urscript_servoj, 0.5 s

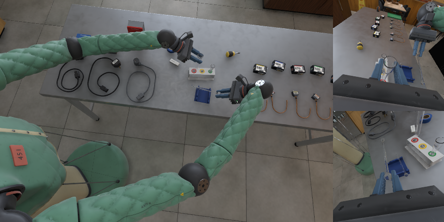R joints 62 23 -51 47 -81 109 -99, 932 -216 113, -48 58 -65, 83 55 -12, 17. L joints 47 24 -48 88 -123 45 -9, 960 -18 173, 56 -67 -49, -77 -64 0, 28. Torso joints 751. Camera 474 -334 995, 20 23 -95, 79 -61 2
servoj([1.0787, 0.4100, -0.8872, 0.8195, -1.4068, 1.8938, -1.7214]) # right
rq_move(215) # right
servoj([0.8193, 0.4169, -0.8305, 1.5376, -2.1478, 0.7790, -0.1655]) # left
rq_move(190) # left
set_torso([0.751])

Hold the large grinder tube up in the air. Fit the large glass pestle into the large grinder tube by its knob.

servoj([1.1558, 0.4883, -0.9332, 0.9322, -1.2923, 1.8570, -0.8458]) # right
rq_move(255) # right
servoj([0.8756, 0.3660, -0.8339, 1.4662, -2.1338, 0.7881, -0.1803]) # left
rq_move(199) # left
set_torso([0.750])
